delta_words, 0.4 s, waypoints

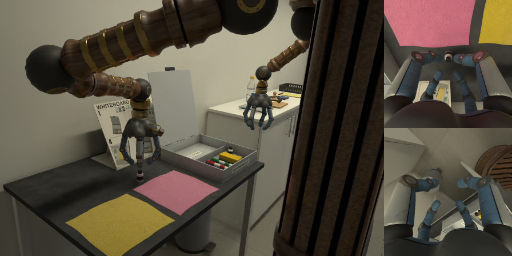R 380 433 1505, 0 100 0, -63 -1 -78, 70, tips 0 -45 179, 44 0 178, 0 44 179, -45 0 179. L -178 469 1041, 1 100 0, 11 0 -99, 46, tips 0 33 179, 33 0 179, 0 -33 179, -33 0 179. Base. Camera 560, 2 30 95, 100 -6 0

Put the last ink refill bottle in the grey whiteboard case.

R right 0 open 1t500501500i500500500m500500500r500500500 L left 1 down 39 away 1 ccw 1t500500500i500500500m500500500r500500500 B500500500
